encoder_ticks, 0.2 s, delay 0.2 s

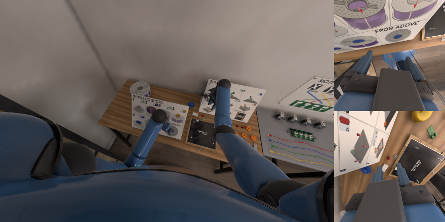R joints 4 37 64 0 -101 59, 644 -254 1014, 0 0 -100, -89 -45 0, 40. L joints -23 -3 123 1 -111 -4, 392 78 1020, 13 -7 -99, -46 -89 0, 92. Torso joints 817. Base. Camera 97 11 1729, 53 9 -85, 16 -99 0
2091,2470,2772,2045,900,2721,40,1782,2008,3447,2054,783,2006,92,817,0,0,2048

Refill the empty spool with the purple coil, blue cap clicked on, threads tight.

2182,2414,2825,2045,906,2216,40,1782,2008,3448,2054,783,2006,92,817,0,0,2048
